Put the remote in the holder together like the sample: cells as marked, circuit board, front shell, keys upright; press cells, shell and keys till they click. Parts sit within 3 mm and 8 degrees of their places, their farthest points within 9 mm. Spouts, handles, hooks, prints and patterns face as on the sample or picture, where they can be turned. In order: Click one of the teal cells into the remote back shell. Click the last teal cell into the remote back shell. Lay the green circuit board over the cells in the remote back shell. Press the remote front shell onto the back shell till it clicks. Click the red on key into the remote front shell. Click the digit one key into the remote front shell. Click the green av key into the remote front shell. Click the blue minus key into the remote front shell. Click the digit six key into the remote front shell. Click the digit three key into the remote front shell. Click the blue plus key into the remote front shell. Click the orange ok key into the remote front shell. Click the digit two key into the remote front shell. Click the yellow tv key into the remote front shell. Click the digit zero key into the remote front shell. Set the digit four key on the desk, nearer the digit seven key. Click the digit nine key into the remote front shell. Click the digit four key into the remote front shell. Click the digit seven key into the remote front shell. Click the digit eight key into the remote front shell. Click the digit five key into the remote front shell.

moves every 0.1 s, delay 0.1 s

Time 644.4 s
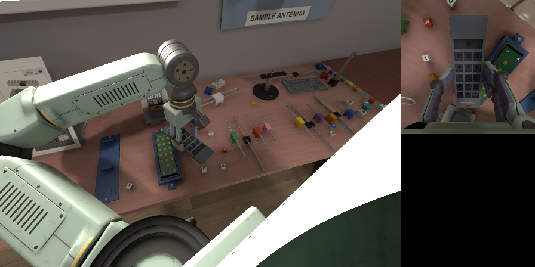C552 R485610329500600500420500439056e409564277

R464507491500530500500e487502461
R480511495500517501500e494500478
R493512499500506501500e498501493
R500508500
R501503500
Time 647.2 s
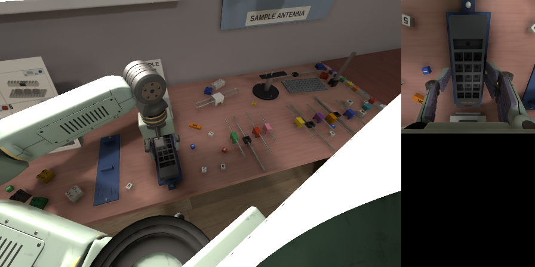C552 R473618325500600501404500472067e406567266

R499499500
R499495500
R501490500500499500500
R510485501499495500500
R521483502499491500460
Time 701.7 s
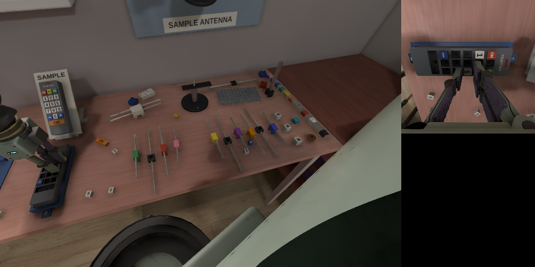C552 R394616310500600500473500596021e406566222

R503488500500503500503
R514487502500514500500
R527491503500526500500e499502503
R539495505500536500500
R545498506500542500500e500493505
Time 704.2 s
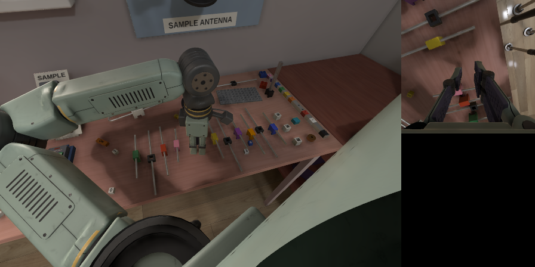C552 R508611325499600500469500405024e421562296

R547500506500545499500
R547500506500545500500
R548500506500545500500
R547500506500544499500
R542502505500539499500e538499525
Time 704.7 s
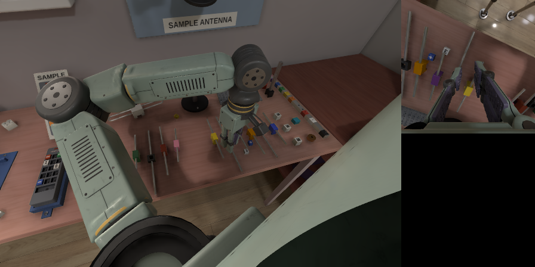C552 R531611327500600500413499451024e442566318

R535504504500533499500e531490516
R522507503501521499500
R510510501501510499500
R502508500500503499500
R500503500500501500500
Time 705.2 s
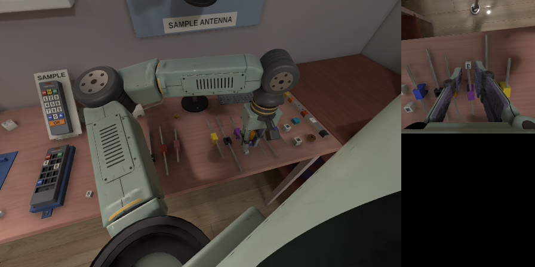C552 R541615329500600500401500483024e451565323

hold
hold
hold
R500504500500500500497
R500509500
R500515500
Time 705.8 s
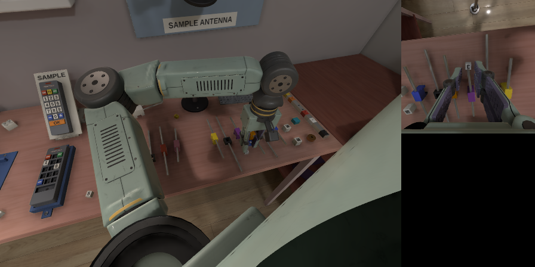C552 R541617329500600500401500484021e451565324

R500517501
R500515500
R500509500
R500504500
hold
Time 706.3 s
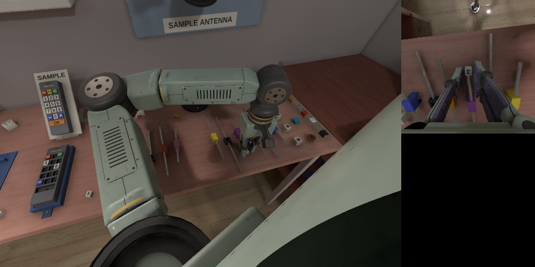C552 R541623329500600500401500483021e451568324

hold
R500500500500500500487
hold
hold
hold
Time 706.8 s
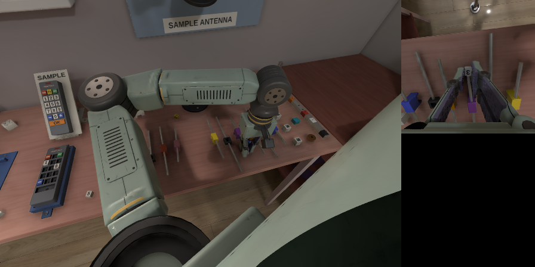C552 R541623329500600500401500484013e451568324

hold
R500500500500500500494
hold
hold
R500499498
R501498497
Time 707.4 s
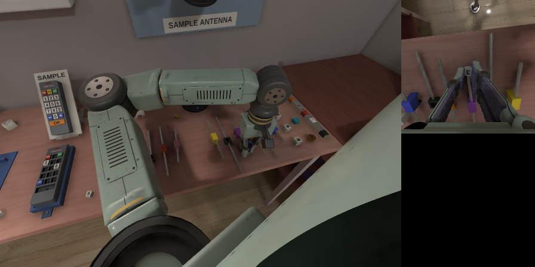C552 R541623329500600500401500483013e451568324

R501497495
R502498493
R502498493
R502496494
R501492497
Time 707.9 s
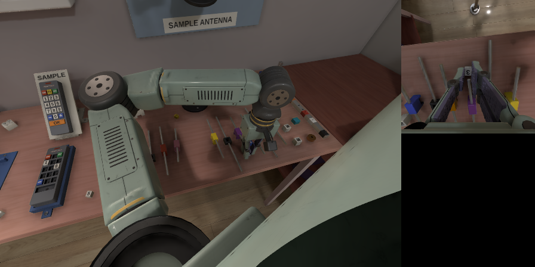C552 R542621326500600500401500484013e452567324

R499486499
R495475500
R487468499
R467477498500499500500
R446490497
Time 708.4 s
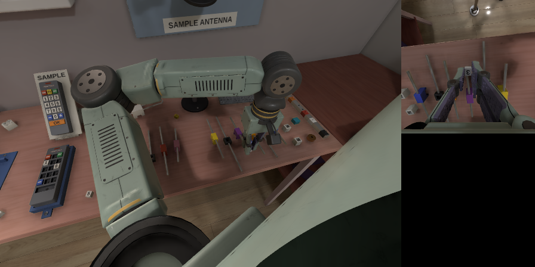C552 R538610325500600500401500483013e446562320

R436499496499498500500e443500456
R435500496e444497448
R434500496500499501500e448503444
R434501496500499501500e453498437
R434501496499498501500e458500434
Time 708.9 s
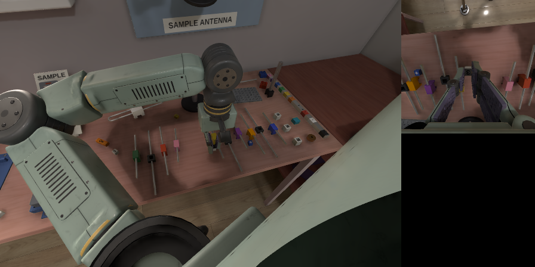C552 R505609323501600501402501481013e417563292

R435500496e466498432
R434500496500499501500e473500432
R435500496500499501500e481494432
R436500496500498501500e488495437
R436501496e492504445
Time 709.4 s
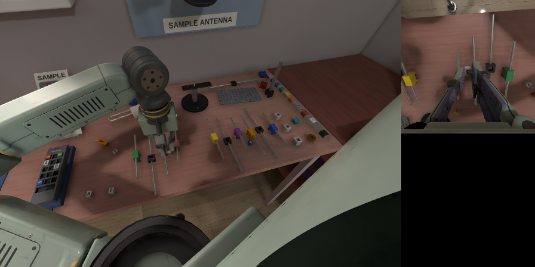C552 R470609320501600500402501478013e405563256

R435500496500499501500e497499448
R433500496500499501500e501495453
R435500496500498501500e501502462
R435501497e501507471
R434501497500498501500e501509477
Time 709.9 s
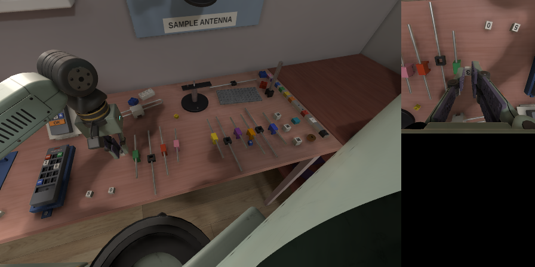C552 R432609318501600500403501475013e404564233

R435500497
R435500497500499501500
R437500497500499501500
R445502497
R453504498500499501500
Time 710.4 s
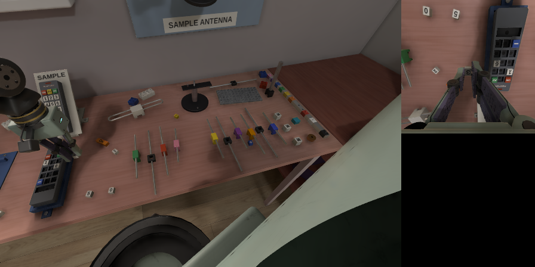C552 R400609315501600500404501473013e405568227

R471508500
R489511501
R499508502
R500503501
hold
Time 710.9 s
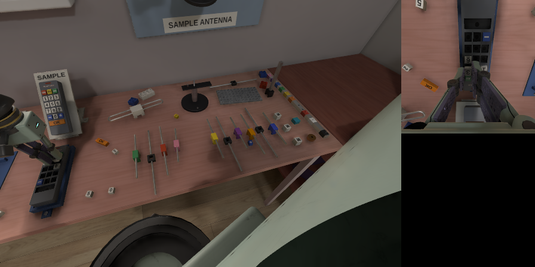C552 R392613315500600500404500473013e404570227

hold
R501502501500499500500
R500504501
R500505500
R500505500
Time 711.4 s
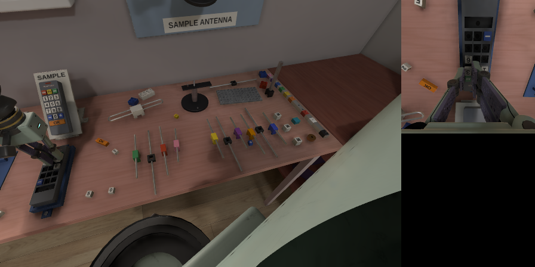C552 R392614315500600500404500472013e404571227

R500505500
R500506500
R500507500
R500507500
R500508500
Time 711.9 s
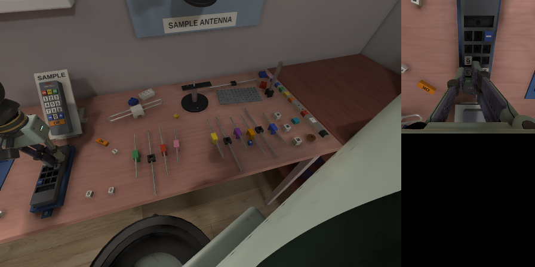C552 R392616315499600500404499472013e404571227

hold
hold
R500508500
R500509500
R500510500
R500511500
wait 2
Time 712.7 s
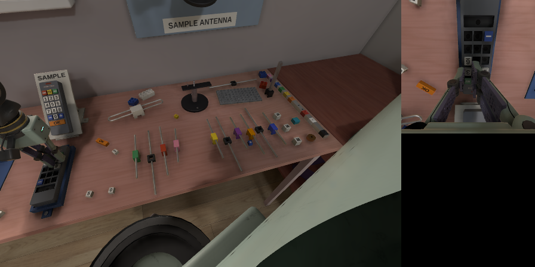C552 R392616315499600500404499472013e404572227

hold
R500505500
R500501500500500499510
R500500500500500499506
hold
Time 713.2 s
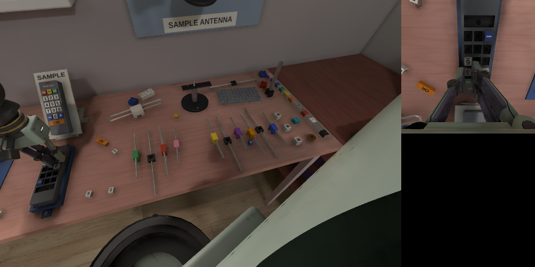C552 R392616315500600500404500472017e404572227

hold
R501499501
R501494501
R503489501500500500495
R516488502
